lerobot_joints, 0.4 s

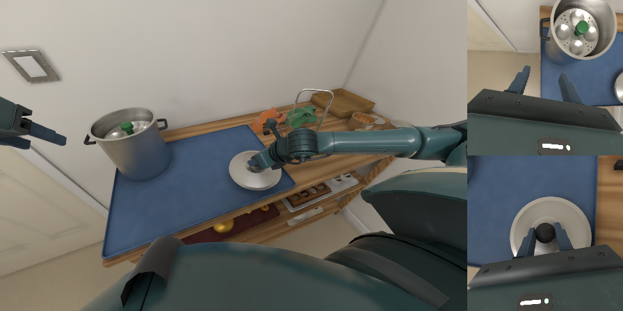R joints 70 76 -88 135 -137 56 56, 430 -244 80, 60 17 -78, 28 -96 0, 37. L joints 96 62 -73 115 -98 87 41, 491 255 269, 50 -9 -86, -19 -98 -1, 58. Torso joints 408. Base. Camera 105 -30 479, 66 -26 -70, -37 -93 0
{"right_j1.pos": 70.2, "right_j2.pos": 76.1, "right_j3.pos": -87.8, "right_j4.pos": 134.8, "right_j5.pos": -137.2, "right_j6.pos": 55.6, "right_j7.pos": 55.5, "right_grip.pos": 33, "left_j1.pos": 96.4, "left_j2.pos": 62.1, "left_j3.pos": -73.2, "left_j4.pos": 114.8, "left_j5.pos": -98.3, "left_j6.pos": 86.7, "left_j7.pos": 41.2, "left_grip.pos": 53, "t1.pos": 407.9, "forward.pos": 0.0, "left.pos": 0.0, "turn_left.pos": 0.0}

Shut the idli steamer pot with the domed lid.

{"right_j1.pos": 80.2, "right_j2.pos": 64.7, "right_j3.pos": -82.5, "right_j4.pos": 131.7, "right_j5.pos": -124.4, "right_j6.pos": 66.2, "right_j7.pos": 53.6, "right_grip.pos": 0, "left_j1.pos": 96.7, "left_j2.pos": 70.9, "left_j3.pos": -70.6, "left_j4.pos": 120.2, "left_j5.pos": -93.4, "left_j6.pos": 87.8, "left_j7.pos": 37.7, "left_grip.pos": 53, "t1.pos": 408.7, "forward.pos": -0.1, "left.pos": 0.0, "turn_left.pos": 0.0}
